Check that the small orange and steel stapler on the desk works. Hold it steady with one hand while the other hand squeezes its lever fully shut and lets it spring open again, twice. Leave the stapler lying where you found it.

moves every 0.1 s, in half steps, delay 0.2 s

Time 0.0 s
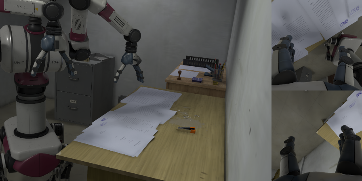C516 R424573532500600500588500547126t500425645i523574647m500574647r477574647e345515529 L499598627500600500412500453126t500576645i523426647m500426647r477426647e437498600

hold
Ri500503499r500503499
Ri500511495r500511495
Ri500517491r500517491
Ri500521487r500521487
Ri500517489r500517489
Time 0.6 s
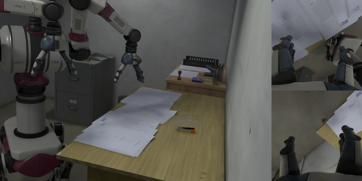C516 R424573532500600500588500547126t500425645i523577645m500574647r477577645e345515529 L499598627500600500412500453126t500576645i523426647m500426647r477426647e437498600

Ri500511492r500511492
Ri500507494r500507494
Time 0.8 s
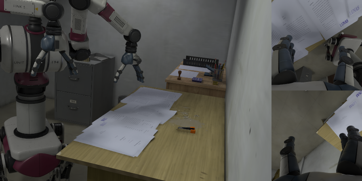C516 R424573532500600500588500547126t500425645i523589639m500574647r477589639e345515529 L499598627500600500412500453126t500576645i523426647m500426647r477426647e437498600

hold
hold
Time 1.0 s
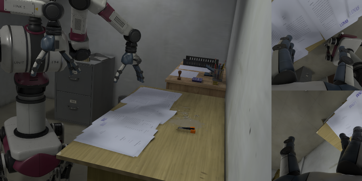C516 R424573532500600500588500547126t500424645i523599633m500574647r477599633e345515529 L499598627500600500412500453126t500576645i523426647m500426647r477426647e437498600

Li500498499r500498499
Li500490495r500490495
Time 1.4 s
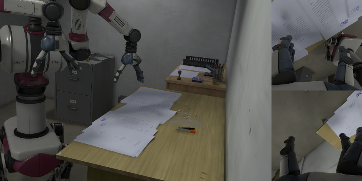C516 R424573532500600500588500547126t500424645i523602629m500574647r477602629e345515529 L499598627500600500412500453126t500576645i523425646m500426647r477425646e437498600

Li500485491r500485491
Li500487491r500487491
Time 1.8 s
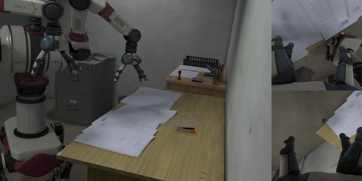C516 R424573532500600500588500547126t500424645i523602629m500574647r477602629e345515529 L499598627500600500412500453126t500576645i523405635m500426647r477405635e437498600

Lt500499500m500501500
L513504492498494499500t500491500m500509500e509512484
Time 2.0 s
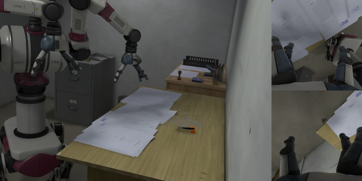C516 R424573532500600500588500547126t500424645i523602629m500574647r477602629e345515529 L499598627500600500412500453126t500576645i523399631m500426647r477399631e437498600

L532508479497486498500t500488500m500512500e522534462
L551514465495478497500t500489500m500511500e537554448
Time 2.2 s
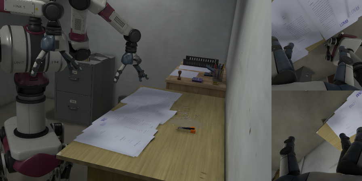C516 R424573532500600500588500547126t500424645i523602629m500574647r477602629e345515529 L499598627500600500412500452126t500575645i523398630m500427647r477398630e437498600

L567520457492474494500t500491499m500511499e544548458
L580524449489468492500t500493500m500511500e550538474
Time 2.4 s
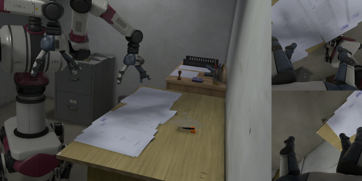C516 R424573532500600500588500547126t500424645i523602629m500574647r477602629e345515529 L503599624501600499415500447113t500567646i523398630m500436647r477398630e439501596

L589526443490462490500t500494500m500511500
L594528437490460490500t500494500m500512500
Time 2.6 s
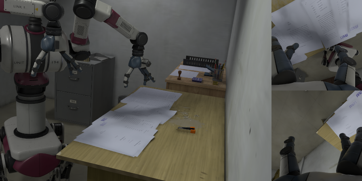C516 R424573532500600500588500547126t500424645i523602629m500574647r477602629e345515529 L511601619503600496421500438101t500562645i523398630m500443647r477398630e444507591

L599530433489460487500t500493500m500512500
L598532434490460486500t500492499m500505500
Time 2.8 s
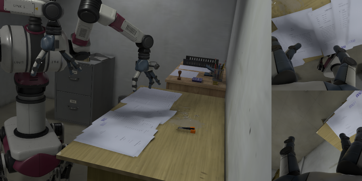C516 R424573533500600500588500547126t500424645i523602629m500574647r477602629e345515529 L521604613507600493431500428092t500559646i523398630m500449647r477398630e450511588

L597534436492458484500t500491499m500504500
L597536436492458484500t500491500
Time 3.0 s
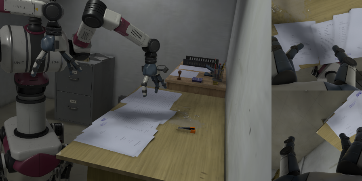C516 R424573532500600500588500547126t500424645i523602629m500574647r477602629e345515529 L532607606512599492442500418081t500555645i523398630m500456647r477398630e455516587

L597536436492460484500t500494500m500501500
L590536439493462485500i500501501m500511499r500501501
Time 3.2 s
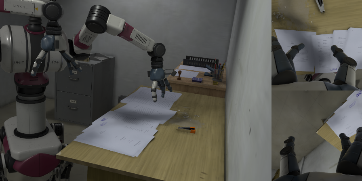C516 R424573532500600500588500547126t500424645i523602629m500574647r477602629e345515529 L542611599518598492456501410075t500550645i523398630m500457647r477398630e460521584

L578534445495466487500t500499500i500500499m500501500r500500499
L567530454496470488500t500497500
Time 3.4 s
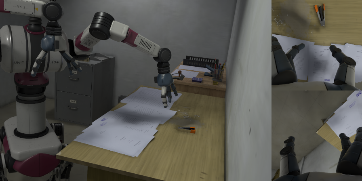C516 R424573532500600500588500547126t500424645i523602629m500574647r477602629e345515529 L552615593524597492469500405071t500547645i523398630m500458647r477398630e465528583

L554524462498476489500t500497500
L540518472499482492500t500497500e513544492
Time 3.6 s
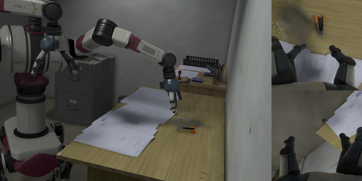C516 R424573532500600500588500547126t500424645i523602629m500574647r477602629e345515529 L560619587528596495481500402066t500546645i523399631m500462646r477399631e468535581

L528512481497488493500i500498498r500498498
L517508490499494494500
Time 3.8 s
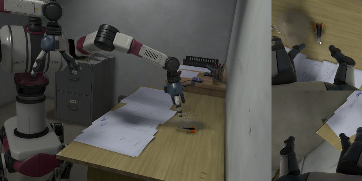C516 R424573532500600500588500547126t500424645i523602629m500574647r477602629e345515529 L565621584531595497489501401067t500544645i523401633m500460647r477401633e471541580

L508504496500498497500i500498498r500498498
Li500495496r500495496
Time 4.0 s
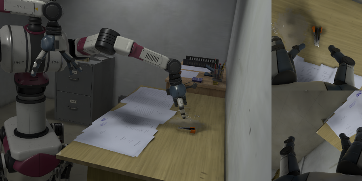C516 R424573532500600500588500547126t500424645i523602629m500574647r477602629e345515529 L568622582533594498493500400067t500544645i523402633m500459647r477402633e472545580

L500500500
hold
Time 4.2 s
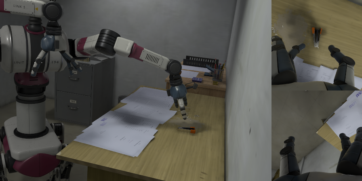C516 R424573532500600500588500547126t500424645i523602629m500574647r477602629e345515529 L569623582534594498493500400066t500543645i523403634m500459647r477403634e473545580

hold
L508510499501500506500t500495500i500498498m500505500r500498498
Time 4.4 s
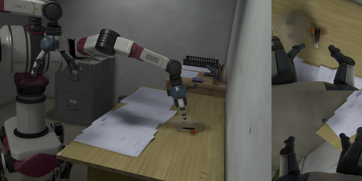C516 R424573532500600500588500547126t500424645i523602629m500574647r477602629e345515529 L569623582534594498493500400066t500543645i523400631m500459647r477400631e473545580

L516520499501498513500t500488500m500512500
L520530499502498518500
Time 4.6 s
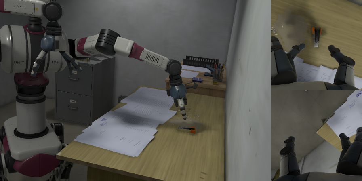C516 R424573532500600500588500547126t500424645i523602629m500574647r477602629e345515529 L569623582534594498493500400066t500543645i523399630m500459647r477399630e473545580

L520534499501500520500t500498500i500499499m500504500r500499499
L517534500499500522500t500496499i500501501m500506499r500501501
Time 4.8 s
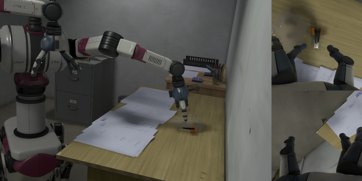C516 R424573532500600500588500547126t500424645i523602629m500574647r477602629e345515529 L570626582528596499494500400054t500537645i523399631m500466647r477399631e476548581

L516536502499498522500t500499500i500498498m500502500r500498498
L513534502502498518500t500495499i500499499m500505499r500499499
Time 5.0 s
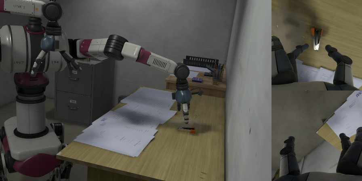C516 R424573532500600500588500547126t500424645i523602629m500574647r477602629e345515529 L572629581521598499494500400048t500535645i523400631m500469647r477400631e482551585

L510530500500500514500t500497500i500497497m500499500r500497497
L506528499499500509500i500498498m500504499r500498498
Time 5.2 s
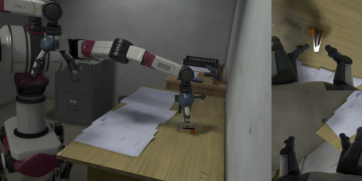C516 R424573532500600500588500547126t500424645i523602629m500574647r477602629e345515529 L574633582513599500495500400044t500533645i523400632m500472646r477400632e488556589

L504528501499500504500i500496496m500498500r500496496
L503526500
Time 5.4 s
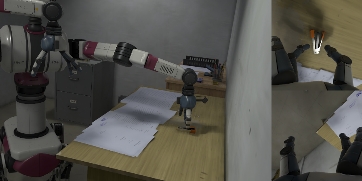C516 R424573532500600500588500547126t500424645i523602629m500574647r477602629e345515529 L574636582508600500495500400041t500531645i523400632m500472646r477400632e493560593

L501520498m500498501
L500510500i500497498r500497498
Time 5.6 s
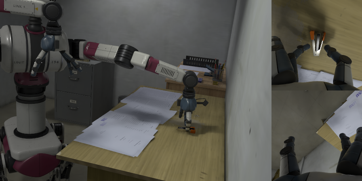C516 R424573532500600500588500547126t500424645i523602629m500574647r477602629e345515529 L575639582507600500495500400040t500531645i523401632m500473646r477401632e494562595

hold
Li500497497r500497497
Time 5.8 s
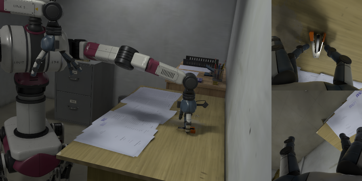C516 R424573532500600500588500547126t500424645i523602629m500574647r477602629e345515529 L575641582507600500495500400042t500531645i523400632m500471646r477400632e495564596

Lt500496500m500504500
Lt500495500i500499499m500505500r500499499
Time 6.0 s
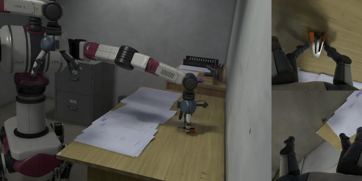C516 R424573532500600500588500547126t500424645i523602629m500574647r477602629e345515529 L575641582507600500495500400042t500531645i523399630m500471647r477399630e495564596

Lm500505500
Lt500495500m500505500
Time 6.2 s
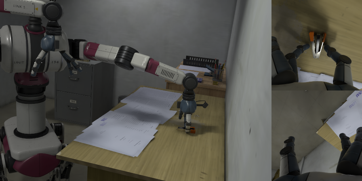C516 R424573532500600500588500547126t500424645i523602629m500574647r477602629e345515529 L575641582507600500495500400039t500529645i523398629m500473647r477398629e495564596

Lt500495500m500505500
Lm500505500
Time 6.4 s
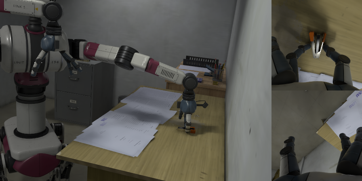C516 R424573532500600500588500547126t500424645i523602629m500574647r477602629e345515529 L575641582507600500495500400033t500527645i523397629m500476647r477397629e495564596

Lt500498500m500505500
Lt500498499i500502501m500505498r500502501
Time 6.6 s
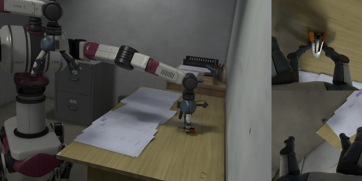C516 R424573532500600500588500547126t500424645i523602629m500574647r477602629e345515529 L575641582507600500495500400028t500524645i523397629m500478647r477397629e495564596

Lt500497499i500506505m500505498r500506505
Lt500496499m500506498
hold
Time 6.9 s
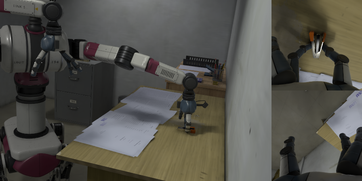C516 R424573532500600500588500547126t500424645i523602629m500574647r477602629e345515529 L575641582507600500495500400027t500524645i523399630m500480647r477399630e495564596

Li500505504r500505504
Lt500496499i500506504r500506504
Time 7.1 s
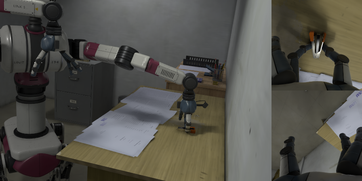C516 R424573532500600500588500547126t500424645i523602629m500574647r477602629e345515529 L575641582507600500495500400027t500524645i523402633m500480647r477402633e495564596

R502500501t500504500m500496500 L500498500
R509504501503506502500t500512500m500488500 L500482500
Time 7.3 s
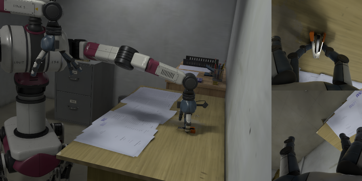C516 R424573532500600500588500547126t500424645i523602629m500574647r477602629e345515529 L575641582507600500495500400026t500524645i523404635m500480647r477404635e495564596

R518510506509512504500 L497466500500502500500
R524514507513518506500t500510499m500490499 L493454500500512497500e483468483
